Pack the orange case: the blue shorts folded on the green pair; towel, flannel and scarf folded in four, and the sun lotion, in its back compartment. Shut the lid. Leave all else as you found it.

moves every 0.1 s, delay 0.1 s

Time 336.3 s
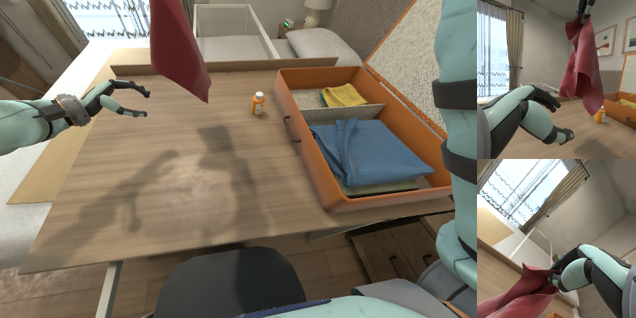C557 R465507357503593537507462592000t513536603i518545605m504545604e528489284 L442565334583551524506534406043t512489605i518433606m504432605e368542241 E491546

R502499498500501500500 L506498497499484494500e509468509
R501499497 L506499497498483494500
R501499497500501500500 L507499497498483494500
R501499497500502500500 L508500498498482494500
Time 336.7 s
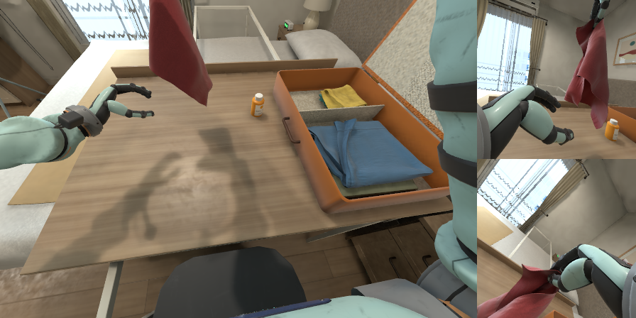C556 R464508357504593537509463592000t513536603i518545605m504545604e526490284 L444565334579542544534530411043t512489605i518433606m504432605e372527245 E491546

L509499498498482494500
R502499498500501501500 L509499497499483494500
R502499497 L508499497499483494500
R502498497500501500500 L508498498499483494500
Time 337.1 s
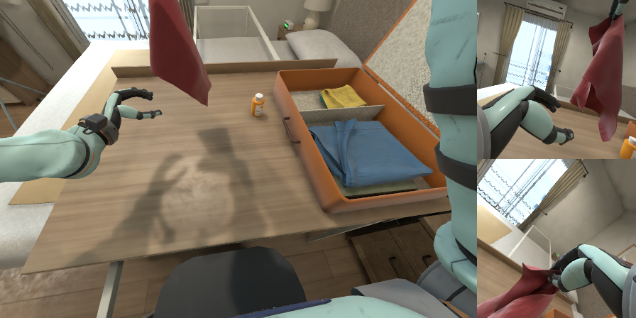C556 R464508357504593537511463592000t513536603i518545605m504545604e526489283 L447565334570537561555525421043t512489605i518433606m504432605e374527251 E491546

R501499498500502500500 L508498498499483493500
R501499498 L507498497499483493500
R501499498501501500500 L506498497499483494500
R502499498501501500500 L506498498499483494500
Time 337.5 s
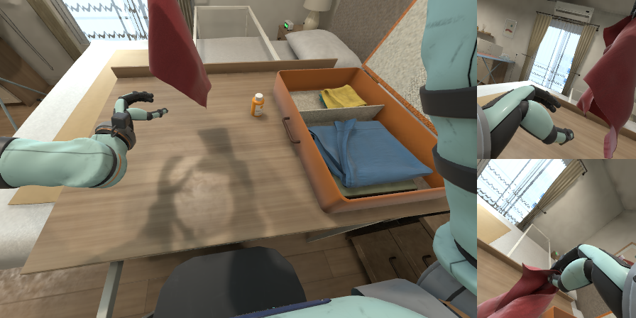C556 R464508356505593537513463592000t513536603i518545605m504545604e525490283 L449565334554532578578515439043t512489605i518433606m504432605e382528266 E491546

R502499498500501500500 L506498498499483493500
R501498498500501500500 L505498498499482493500
R501498498500501500500 L505499498499482494500e531491527
R502499498500501500500 L504498498499484494500
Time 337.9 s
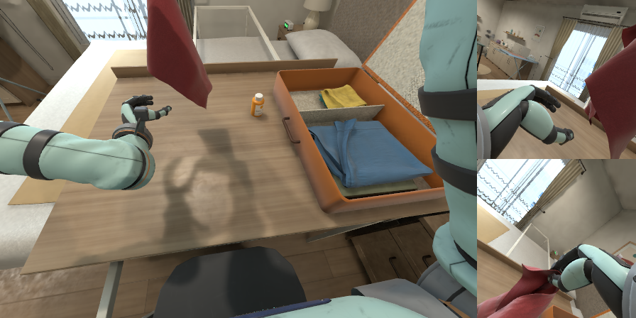C556 R464508356506593537514462592000t513536603i518545605m504545604e524490283 L450565333538529588591507458044t512489605i518433606m504432605e390527275 E491546

R502499499500501500500 L503498498499488495500
L502497499500492497500
L501498498500496499500
hold
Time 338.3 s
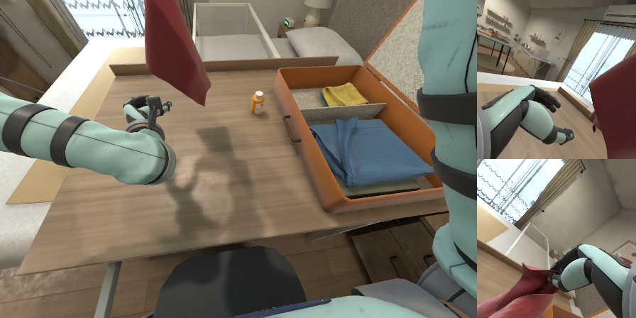C557 R464507355506593537515462591000t513536603i518545605m504545604e523490282 L451564332523528593597500476044t512489605i518433606m504432605e400522281 E491546

hold
hold
hold
hold
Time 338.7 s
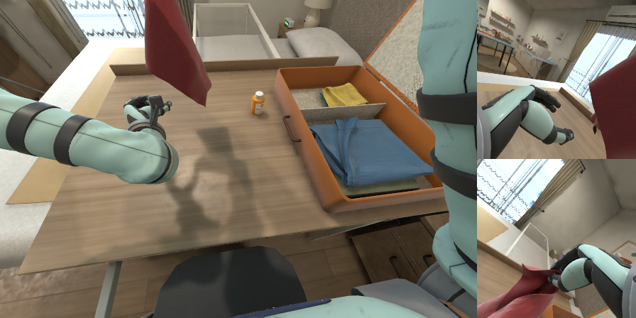C557 R464507355506593537515462591000t513536603i518545605m504545604e523490282 L451564332523528593597499477044t512489605i518433606m504432605e400522281 E491546

hold
hold
hold
hold
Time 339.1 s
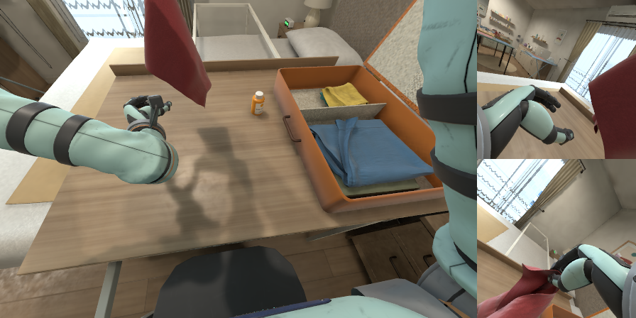C557 R464507355506593537515462591000t513536603i518545605m504545604e523490282 L451564332523528593597500477044t512489605i518433606m504432605e400522281 E491546

hold
hold
hold
hold
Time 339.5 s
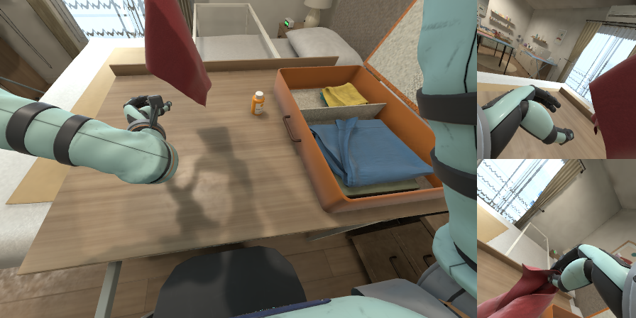C557 R464507355506593537515462591000t513536603i518545605m504545604e523490282 L451564332523528593597500477044t512489605i518433606m504432605e400522281 E491546

hold
hold
hold
hold
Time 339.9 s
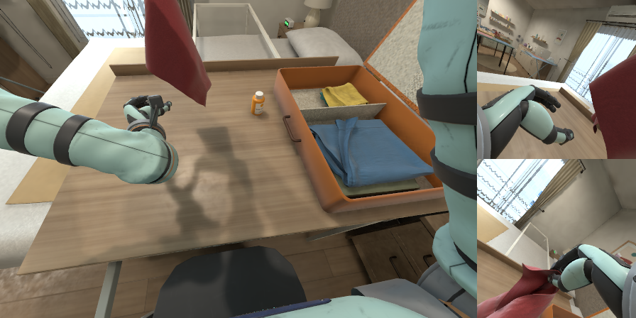C557 R464507355506593537515462591000t513536603i518545605m504545604e523490282 L451564332523528593597500476044t512489605i518433606m504432605e400522281 E491546

hold
hold
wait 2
L503499504502499500500
L504500509503499500500m500501500
